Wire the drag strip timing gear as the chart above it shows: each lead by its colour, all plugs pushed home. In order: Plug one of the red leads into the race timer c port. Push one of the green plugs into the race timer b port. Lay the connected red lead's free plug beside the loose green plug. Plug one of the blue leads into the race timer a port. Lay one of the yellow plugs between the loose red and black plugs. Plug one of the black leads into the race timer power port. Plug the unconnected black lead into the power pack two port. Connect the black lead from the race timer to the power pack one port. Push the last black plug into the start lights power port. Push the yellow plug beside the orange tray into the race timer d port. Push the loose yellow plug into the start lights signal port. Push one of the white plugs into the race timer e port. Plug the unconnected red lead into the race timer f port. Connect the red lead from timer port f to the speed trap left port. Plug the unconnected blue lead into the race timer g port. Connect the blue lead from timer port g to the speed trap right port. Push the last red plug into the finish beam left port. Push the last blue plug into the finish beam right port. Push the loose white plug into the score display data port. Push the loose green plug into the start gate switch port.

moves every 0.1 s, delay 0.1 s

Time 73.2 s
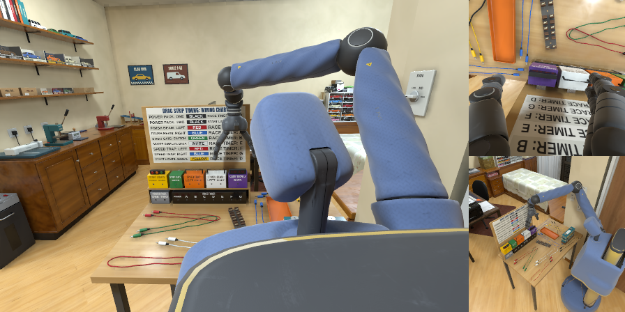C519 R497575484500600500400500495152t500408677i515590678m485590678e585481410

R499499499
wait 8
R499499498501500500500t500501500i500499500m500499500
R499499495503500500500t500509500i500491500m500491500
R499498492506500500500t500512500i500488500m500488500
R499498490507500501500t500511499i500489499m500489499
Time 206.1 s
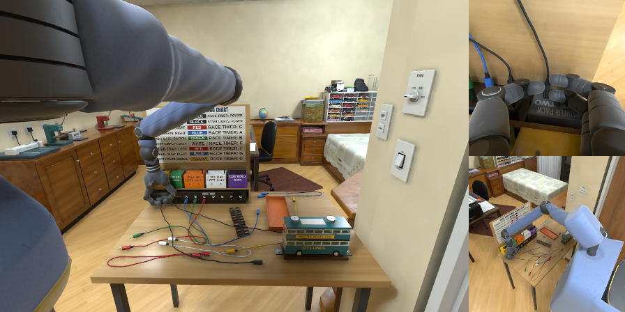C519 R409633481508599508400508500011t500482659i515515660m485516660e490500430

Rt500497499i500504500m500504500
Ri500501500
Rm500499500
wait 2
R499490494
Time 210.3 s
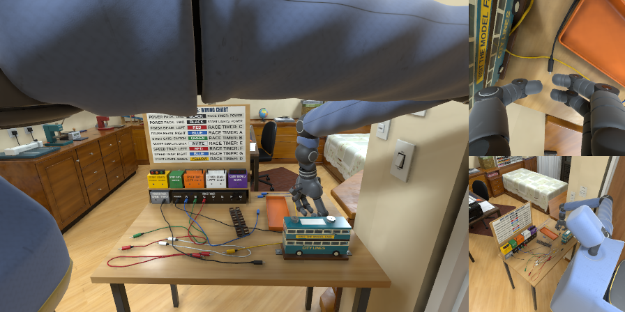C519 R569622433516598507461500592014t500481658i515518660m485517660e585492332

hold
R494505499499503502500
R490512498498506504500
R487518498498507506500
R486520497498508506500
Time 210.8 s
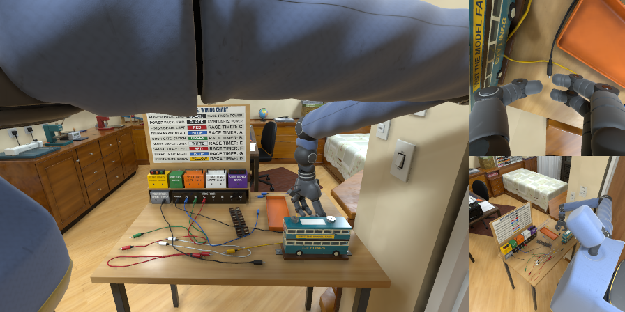C519 R567625433514599505465501594014t500481658i515518660m485517660e584493334

R490518497499506505500e496502513
R494515498500503503500e497503508
R497512499e498503506
R498511498e497504508
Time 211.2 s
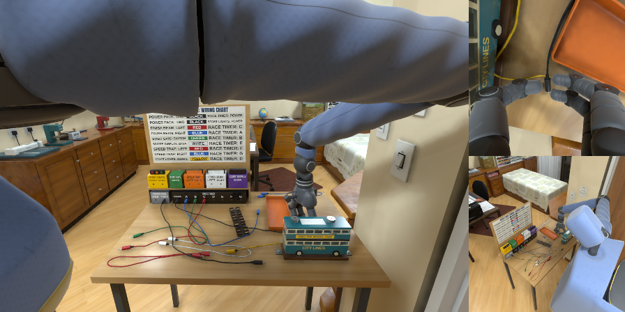C519 R563633432507600502473500596014t500481658i515518660m485517660e583494338

R499505500e498504505
hold
hold
hold
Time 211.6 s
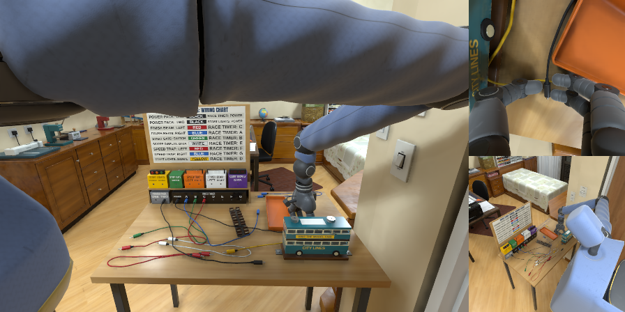C519 R563637432507600502473500596014t500481658i515518660m485517660e582495340

R499498499
hold
hold
R498498499t500506500i500495500m500495500
hold
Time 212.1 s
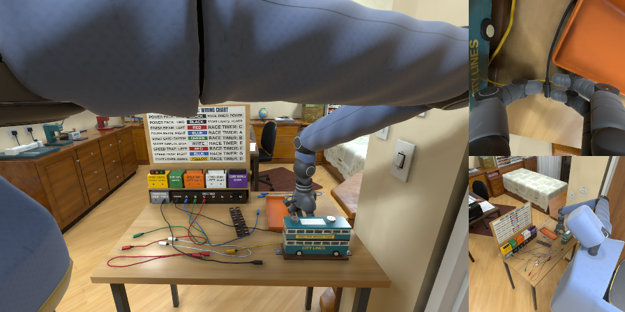C519 R563637432507600502473500596014t500481658i515518660m485517660e582495339

R498499499m500495500
Rt500499500i500495500m500499500
Ri500495500
Ri500495500
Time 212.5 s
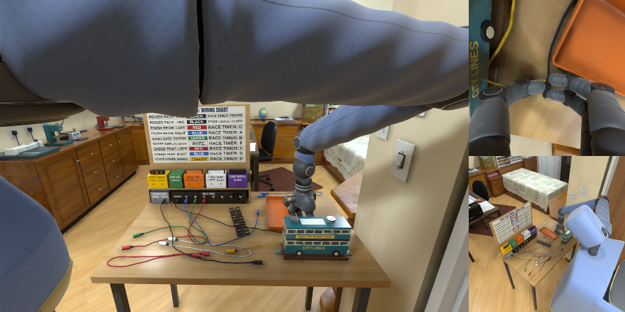C519 R562637432507600502473500596005t500485659i515512660m485514660e582495339

Ri500500499m500499500
R499498499t500504499i500499499m500497499
hold
hold
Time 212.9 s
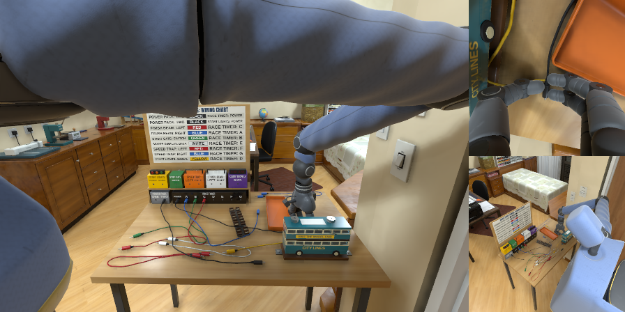C519 R562637432507600502473500596004t500485659i515510660m485513660e582495339

Rt500504498i500498499m500497498
Ri500497499m500496498
hold
Rt500505497m500495498
Ri500496498
hold
Rt500507497i500495498m500494497
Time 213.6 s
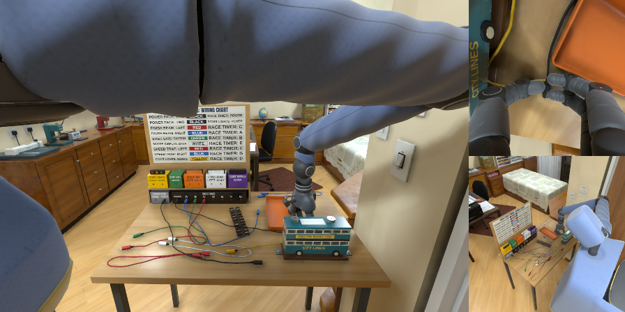C519 R562637432507600502473500596004t500485659i515510660m485513660e582495339

hold
hold
R499487499t500508495i500494496m500492496
R498475500
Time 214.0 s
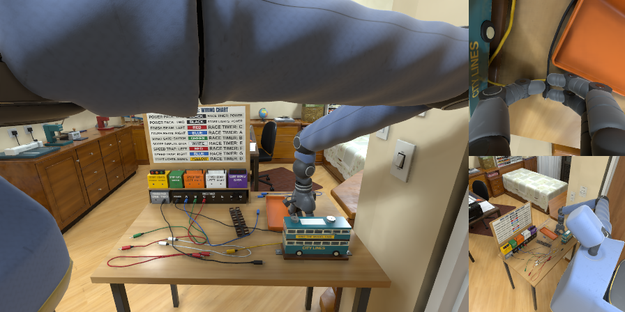C519 R562637432507600502473500596003t500485659i515510660m485513660e582495339

R495464500499498500500t500509495i500493496m500491496
R491458500498495500500
R487452502498493499500t500510494i500492496m500491495
R483450501498491499500
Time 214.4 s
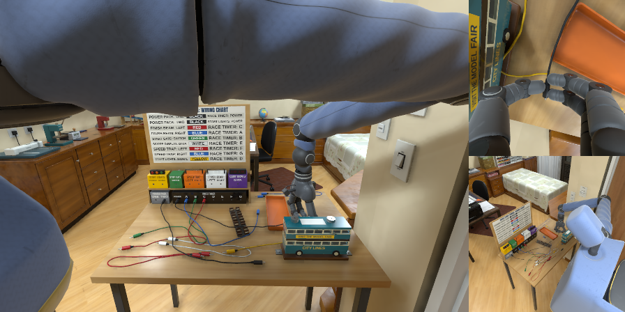C519 R561623433507600502469500595003t500486659i515510660m485513661e584493336

R477451502497490499500t500511493i500491495m500490494e498488506
R471454502497490499500
R462459503497491499500
R457466501497491499500t500513492i500490494m500488494
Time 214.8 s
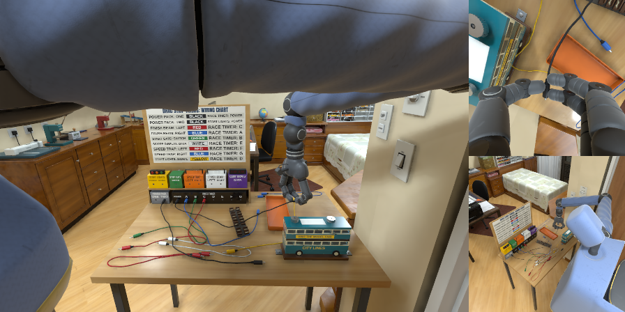C519 R552603434508600501457503590003t500486659i515509660m485513661e583488336

R457471502497491499500e490487525
R460475501497492499500e489479526
R458474502498492499500e486474529
R455472501498492499500e484470530
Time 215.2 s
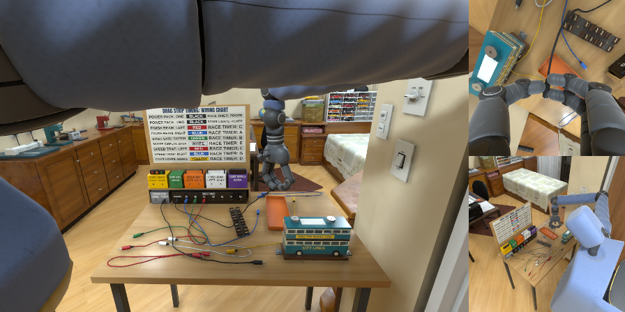C519 R535591435510600499446506584003t500486659i515509660m485513661e580483345

R452474501497491499500e483471531
R450476503497490499500e478469535
R448481504498490499500e471460539
R446485506498490499500e467458540
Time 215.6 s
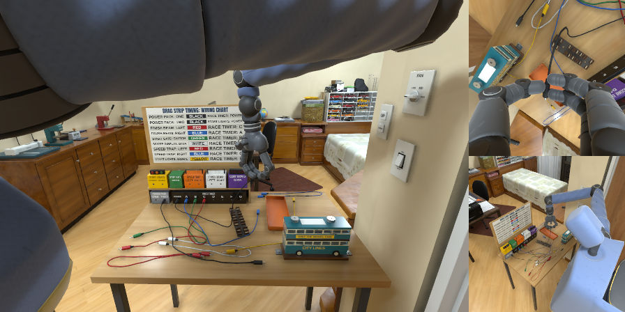C519 R516581436512599498435509575003t500486659i515509660m485513661e573469359

R446490506498490499500e466472541
R447496507498491499500e466485541
R447501508498491499500e465491541
R447504509499491499500e463494540
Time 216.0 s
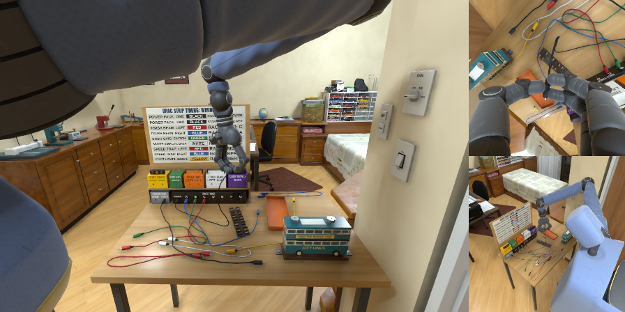C519 R493577440515599497425513565003t500486659i515509660m485513661e558455377

R446506509499491499500e461497540
R447507509499491499500e459498538
R447508509499491499500e459500536
R447507510499491499500e456501535
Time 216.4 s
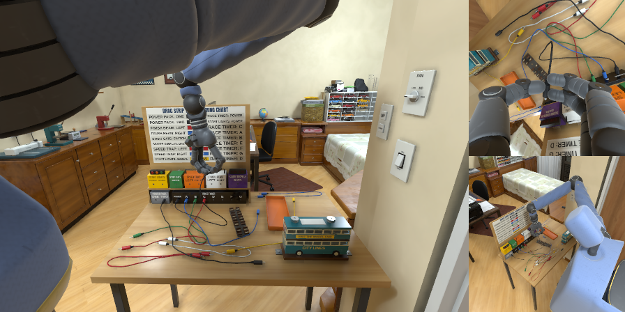C519 R468581446518598497417517553003t500486659i515509660m485513661e535452400

R448508510499490499500e455503533
R448510511500490499500e454505531
R449512513500490499500e451508530
R451513514500490499500e449509528
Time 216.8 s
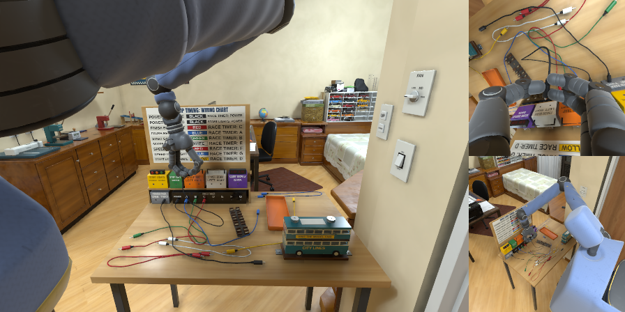C519 R449584450520598498411519542003t500486659i515509660m485513661e519452412

R451516515500489498500e449511526
R452517517500489498500e448513524
R454519518500489498500e449514521
R455520518500489498500e451514518
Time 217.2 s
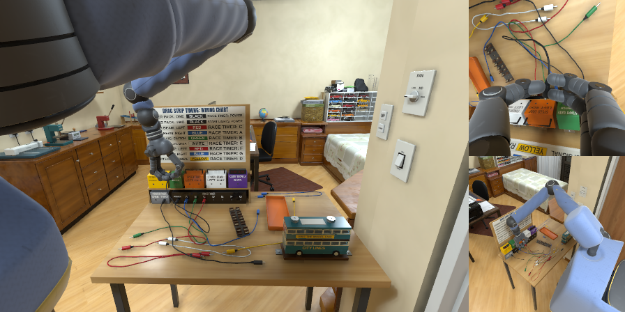C519 R428592458524597500406523527003t500486659i515509660m485513661e496456424

R456523518501489498500e451517516
R458525518501489498500e451521514
R463531516501490498500e455526512
R470539513501492499500e461530510
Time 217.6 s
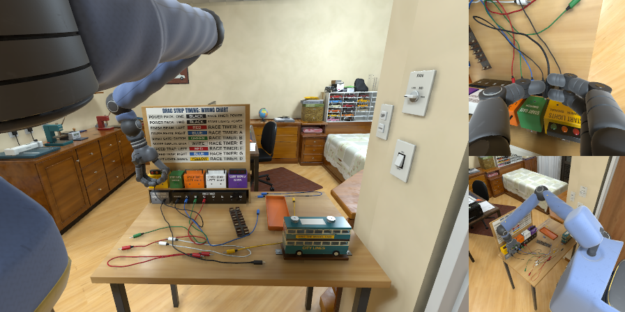C519 R410602467527596503404526511003t500486659i515509660m485513661e474463432

R477545509501494499500e468534508
R484547506501495500500e475537506
R488543504501496500500e481534504
R493532503e490529502
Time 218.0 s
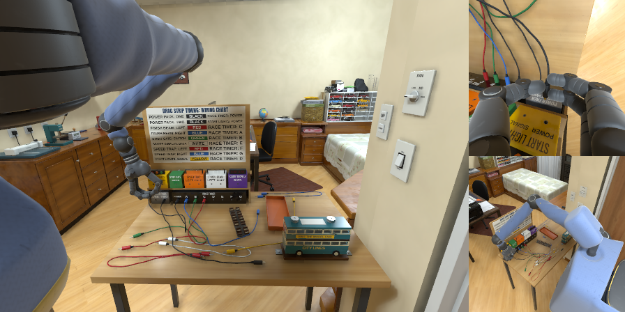C519 R398623472528596505404528501003t500486659i515509660m485513661e457479436

R496518501e498524502
R499507499501499500500
hold
hold
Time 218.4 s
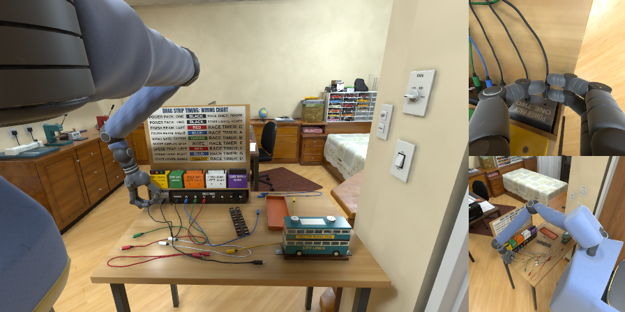C519 R397630473528596506404528500003t500486659i515509660m485513661e456484436

hold
hold
hold
hold
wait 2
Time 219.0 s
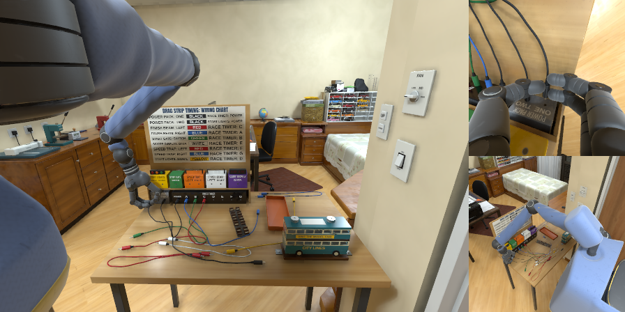C519 R397630473528596507404528500003t500486659i515509660m485513661e456485436

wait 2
R500500503t500515490i500488493m500486492
R500502507
R500503509
R499503508t500516490
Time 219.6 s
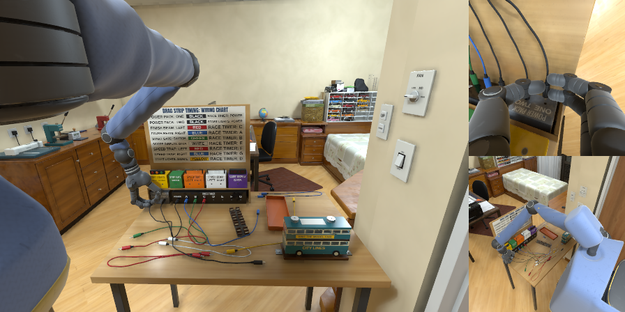C519 R397631475528596507404528500003t500486659i515509660m485513661e456485436

R499502507
R500500507
R500499506
R500498505
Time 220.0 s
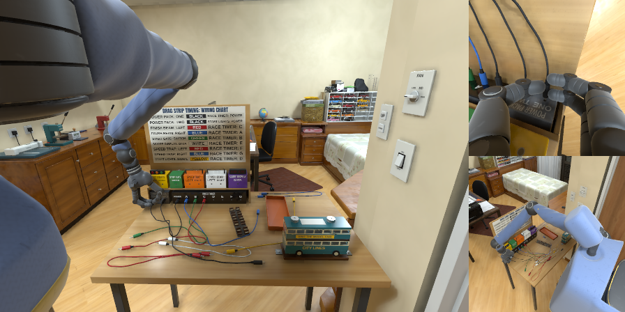C519 R398632479528596507404528500003t500486659i515509661m485513661e454487437

R499498503
R499499502501500500500
hold
hold
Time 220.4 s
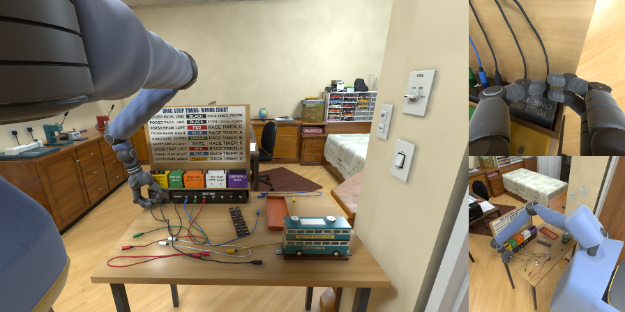C519 R398633480528596507404528500003t500486659i515509661m485513661e454487437

R499497503
R499496505
R499496506
R499496507
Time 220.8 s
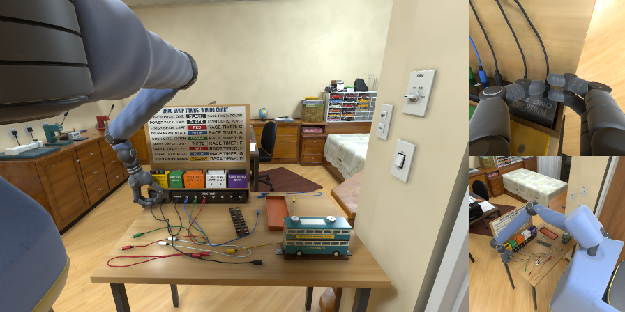C519 R398632480528596507404528500003t500486659i515509661m485513661e454487437

R499496508
R499497507
R499497506
hold
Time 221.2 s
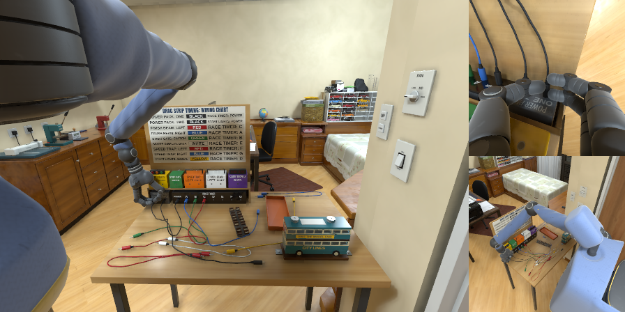C519 R398632481528596507404528500003t500486659i515509661m485513661e454488437

hold
R499497503
R499498500i500487492
R499498499t500510493i500493495m500491494
R499498498t500500498i500503498m500500497
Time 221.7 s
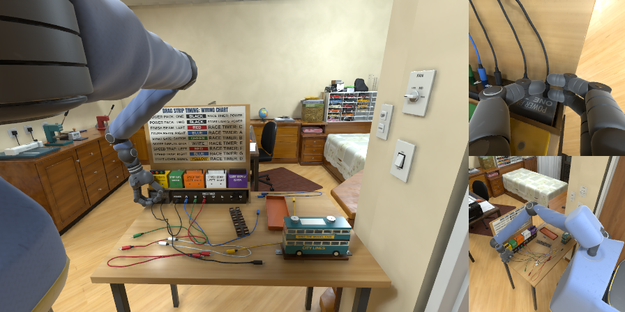C519 R398632481528596507404528500003t500486659i515509661m485513661e454488437

Rt500492501i500511500m500507499
R499498498t500491501i500512500m500509499
Rt500491500
Rt500497499i500504500m500504500
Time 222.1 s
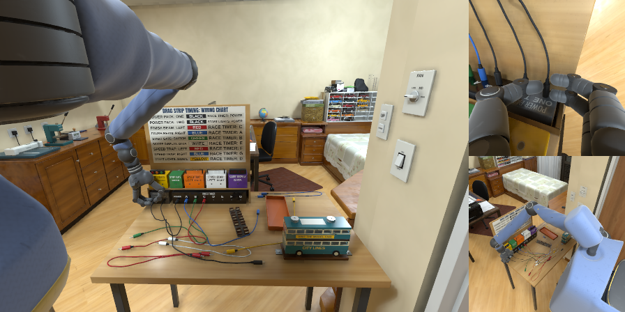C519 R398632481528596507404528500015t500480660i515517660m485518660e454487437

hold
hold
R497490494
R496480488500501500500t500504500i500496500m500496500
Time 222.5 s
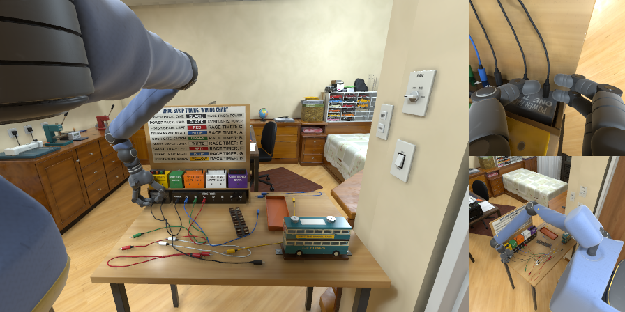C519 R398632481528596507404528500022t500477659i515521660m485521660e454487437

R503473484500503501500t500504499i500498499m500499500e513483499
R514472481501506501500t500508497i500495498m500496498e523481498
R530474474502512502500t500501500i500499500m500499500e540484496
R543480467503516503500t500503499i500496499m500496499e555488493
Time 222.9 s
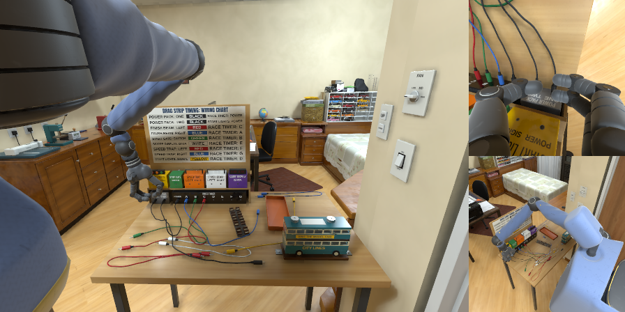C519 R401621474527596507404527506013t500483657i515518659m485519659e461480436

R552489462503519503500t500498502i500500501m500499501e562496490
R554496460503520502500t500501500i500498500m500499500e563500487
R554499459504521502500t500498501i500501501m500501501e563502484
R553498460504520502500e561503481
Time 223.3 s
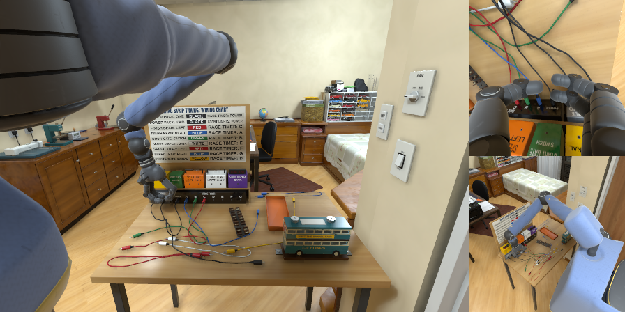C519 R423618457524597506408521534011t500483658i515516659m485517659e486476431

R553498460504520501500e559503479
R554499459504521500500e556504477
R553499460504521500500e553504475
R553500459504520500500e553504472
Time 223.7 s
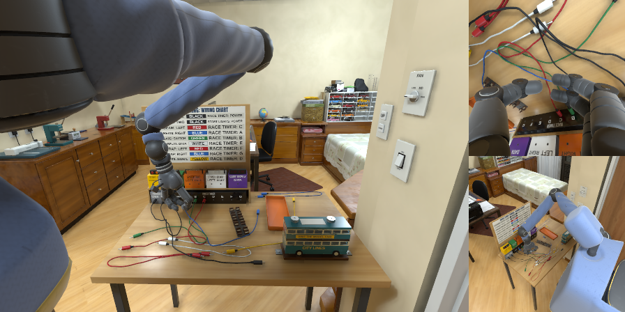C519 R445617440524597506423515561013t500481658i515517660m485518660e511476421

R553499460505520499500e552503470
R554499459505521499500e550505467
R552499460504520498500e548504466
R552499460504520498500e545503464
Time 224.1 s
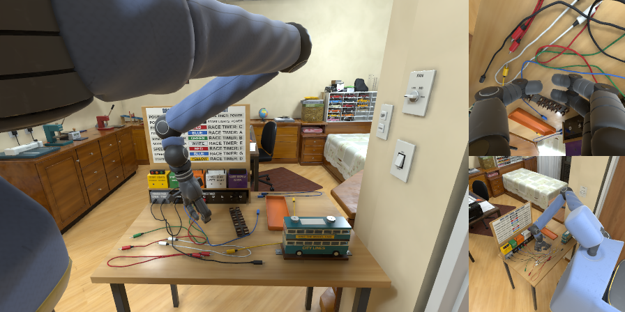C519 R471618421526596506448509585013t500481658i515517660m485518660e538477404

R553499460504521497500
R553499460505521497500
R552499461504520497500e542507455
R550499462504520496500e538505456
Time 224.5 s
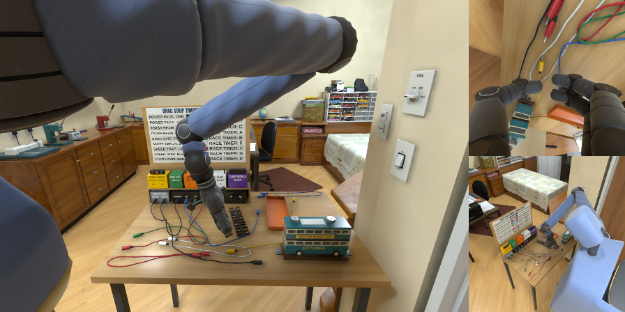C519 R491618405530595504472504596013t500481658i515517660m485518660e553479390

R543501467503517496500e533507459
R536504473502514497500e526507465
R525510480501510497500e516509478
R516512487501507498500e509508487
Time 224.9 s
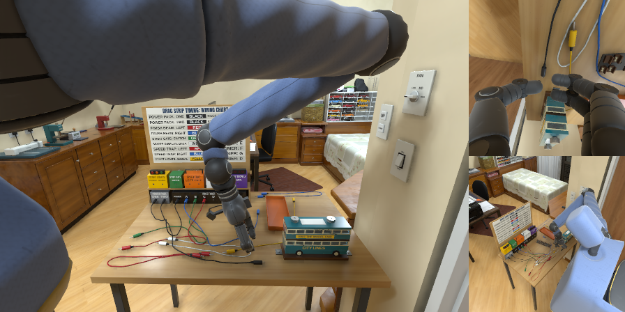C519 R509619392534594500496501600013t500481658i515517660m485518660e567481372

R507509493e504508494
R502501498501501499500e504504494
Re502503497
hold
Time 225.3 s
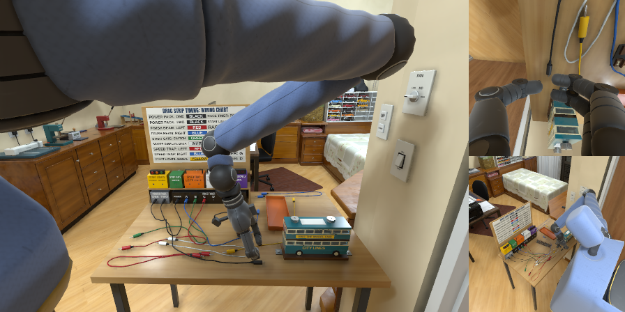C519 R512623390536593500501500600013t500481658i515517660m485518660e569483369

hold
hold
R499499499
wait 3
R498502499499500503500
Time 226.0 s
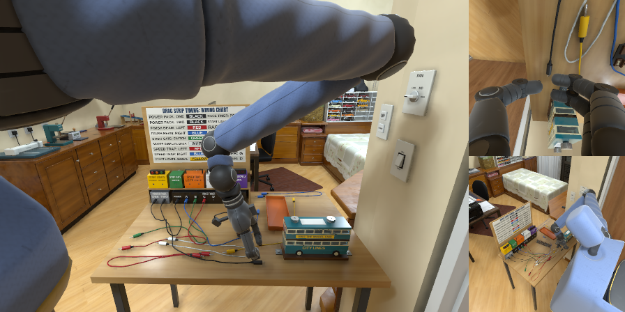C519 R512623390536593500501500600013t500481658i515517660m485518660e569484369

R498507500499499507500
R498511500500499511500e528515450
R498513500500499514500e532521440
R499514500500499515500
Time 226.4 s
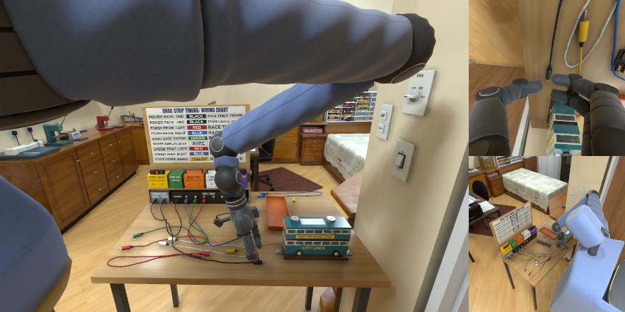C519 R512626390527596499500501600013t500481658i515517660m485518660e574487359

R499514502501499513500e522517448
R498514501501499510500e514517461
R499513501501499506500e509513475
R499512500e505509487
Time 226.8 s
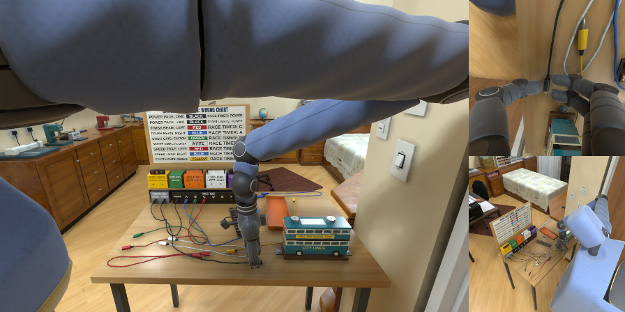C519 R511633391510599499498501600013t500481658i515517660m485518660e582494341

R499511499500500502500
R498506499
R499501499
hold
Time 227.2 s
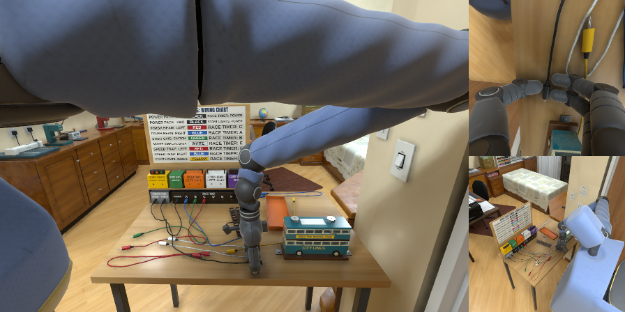C519 R511638391507600499498501600013t500481658i515517660m485518660e582496339

hold
R499499499
Ri500501501
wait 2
R499497499t500505500i500496500m500495500
R499496500
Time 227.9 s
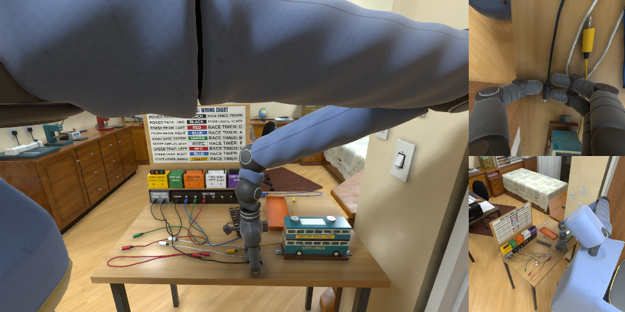C519 R511638391506600500498500600013t500481658i515517660m485518660e582497339

Ri500495500
Rt500504500i500495500m500495500
Rt500499500i500495500m500500501
Ri500499500
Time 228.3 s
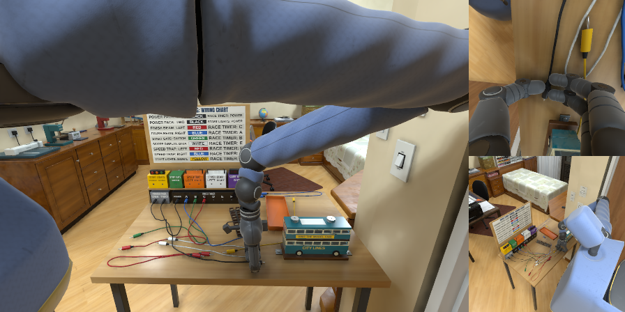C519 R511637391507600500498500600005t500486659i515512660m485513660e582496339

Rt500504497i500497498m500496498
Rt500504498
Ri500498499
Rt500504498
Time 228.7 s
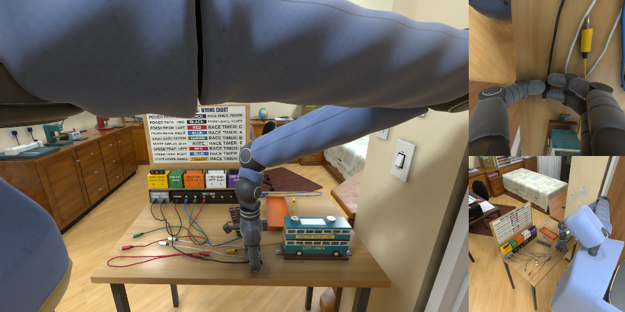C519 R511637391507600500498500600004t500485658i515510660m485513660e582496339

Ri500498499
Rt500505498i500497499
R499497499
R499487499t500506497i500496498m500495497
R498475500
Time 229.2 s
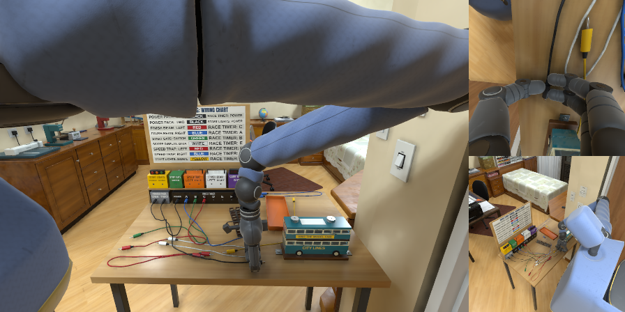C519 R511636391507600500498500600003t500486659i515510660m485513661e583496338

R495465501500497500500t500507496i500495497m500493496
R492458504500494500500
R489453506500492499500
R487449508500491499500t500508495i500494497m500492496e500487502
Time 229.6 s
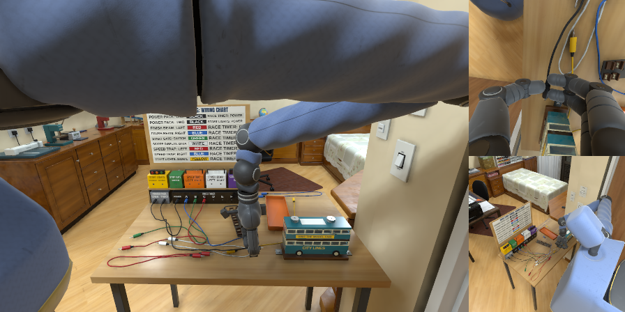C519 R509621392506600501492499600003t500486659i515510660m485513660e584494334

R486448509499490500500e499486504
R487450508499490500500t500509495
R490460506499492499500
R493471505499494499500t500510494i500493496m500491495
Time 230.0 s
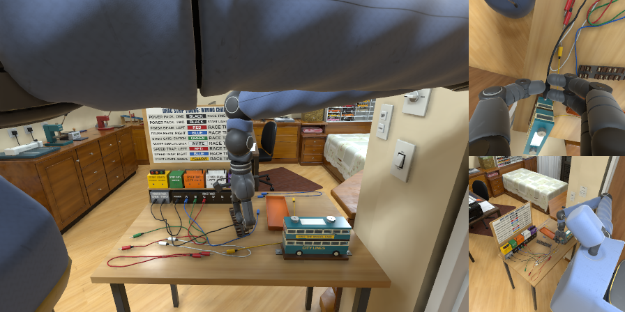C519 R504600396506600502478499598003t500486659i515510660m485513661e584488335

R494477505499495500500
R494478504500495500500t500511494i500492496m500490495
R494477505500495500500
R495475509500495500500t500512492i500491495m500489494e496476505
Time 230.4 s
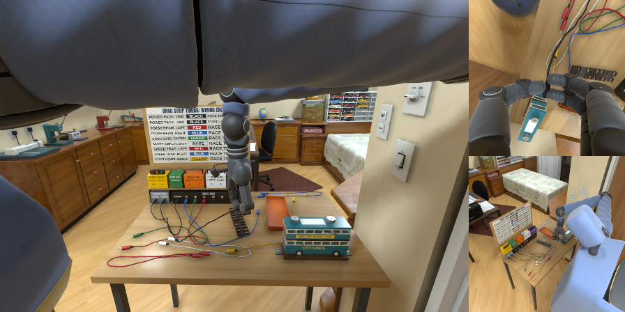C519 R502590398506600502471500596003t500486659i515510660m485513661e583486337

R497473514499494500500e495468507
R498467519500492500500e495466506
R501459529500489500500e492462509
R505460539500487499500e492468512
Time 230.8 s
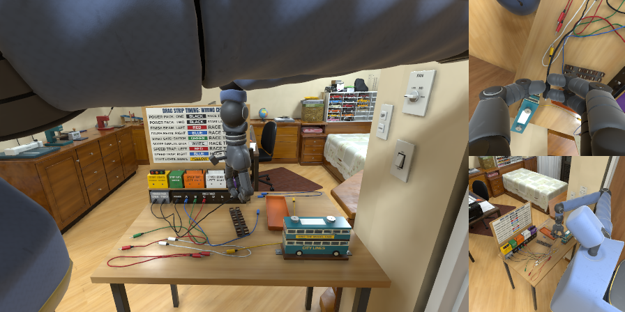C519 R502581404506600503463500593003t500486659i515510660m485513661e582478340

R510467547500487499500e491472513
R514477549500488500500e491479513
R516485548500489500500e492486513
R516486548501490500500
